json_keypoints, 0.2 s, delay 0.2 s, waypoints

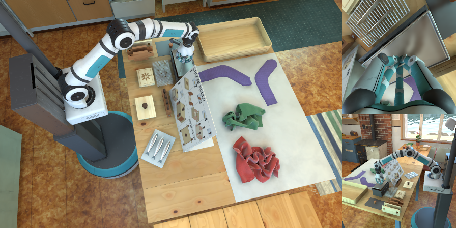R 693 136 131, -10 3 -99, 99 -13 -11, 13, tips 0 -10 145, 10 -2 147, 9 14 147, -8 15 147, -8 -1 150. Base. Camera 335 -633 1252, 14 36 -92, 95 -32 2
{"arm": {"points": [705.0, 132.4, 250.5, 676.3, 138.0, 133.0, 709.1, 133.5, 129.4], "thumb": [0.0, -10.3, 145.0], "index": [9.7, -1.8, 147.4], "middle": [8.6, 14.2, 147.0], "ring": [-8.4, 14.8, 147.3], "little": [-7.8, -0.7, 150.5]}, "base": [0.0, 0.0, 0.000]}

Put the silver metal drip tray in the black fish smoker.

{"arm": {"points": [711.8, 124.7, 246.4, 683.1, 135.1, 129.9, 702.8, 132.2, 126.6], "thumb": [0.0, -7.9, 143.6], "index": [5.8, 2.2, 144.5], "middle": [5.1, 7.9, 143.9], "ring": [-7.0, 9.0, 143.9], "little": [-3.0, 5.0, 147.4]}, "base": [0.0, 0.1, 0.000]}
